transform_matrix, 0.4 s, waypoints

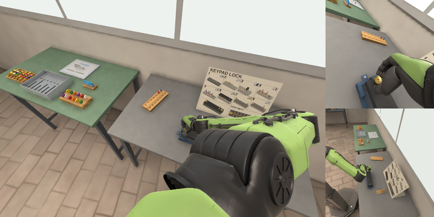R 288 -441 79, 1 -1 -100, 85 -53 1, 30, tips 15 24 124, 23 69 126, 7 69 125, -10 40 66. Base. Head -46 52. Camera 102 -55 786, 43 -45 -78, -72 -70 0
matrix: 0.527 0.850 0.010 0.288 0.850 -0.527 -0.006 -0.441 0.000 0.012 -1.000 0.079; gripper: 0.030; thumb: 0.015 0.024 0.124; index: 0.023 0.069 0.126; middle: 0.007 0.069 0.125; ring: -0.010 0.040 0.066
base: 0.000 0.000 0.000
head: -0.799 0.900

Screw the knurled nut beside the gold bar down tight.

matrix: -0.142 0.989 0.043 0.289 0.988 0.144 -0.056 -0.439 -0.061 0.035 -0.998 0.077; gripper: 0.019; thumb: 0.015 0.029 0.124; index: 0.023 0.063 0.126; middle: 0.007 0.065 0.125; ring: -0.010 0.040 0.065
